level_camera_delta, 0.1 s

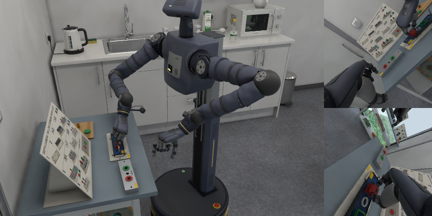R -241 846 1213, -43 90 -11, 25 0 -97, 10, tips 16 28 124, 16 62 125, 7 45 62, -10 43 56, -22 42 51. L -9 775 1012, -22 94 -24, 96 26 14, 43, tips 15 -7 124, 15 -86 125, 6 -43 75, -10 -40 66, -21 -39 60. Base. Camera 897, -1 48 88, 100 2 0

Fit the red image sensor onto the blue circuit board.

R500502500500500500490t502518495i502483494m500500500r500500500l501499500 L500500500500500500501t500500500i500500500m500500500r500500500l500500500 B500500500
